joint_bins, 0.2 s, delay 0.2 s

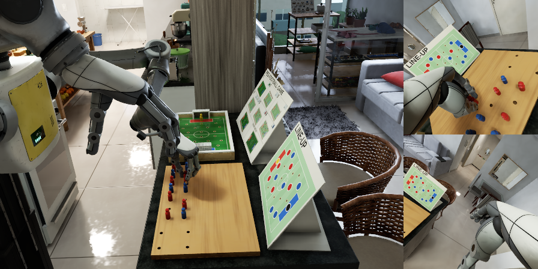R joints 10 117 16 113 106 -70 33, 519 -476 483, 0 0 -100, 100 0 0, 104, tips 9 -10 133, 25 112 135, 7 113 135, -11 113 131. L joints 82 45 -99 127 32 -64 95, 555 3 105, 0 0 -100, -91 41 0, 7, tips 17 -39 135, 27 -62 136, 7 -62 135, -11 -44 65. Torso joints 921. Base. Camera 641 -943 730, -2 89 -45, 100 0 -5

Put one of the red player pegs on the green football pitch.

128 127 128 128 128 128 128 255 128 128 128 128 128 128 128 128 128 128 128 128 130 153 128 132 136 143 111 0 128 128 128 128 128 128 128 128 127 128 128 127 128 128 128 128
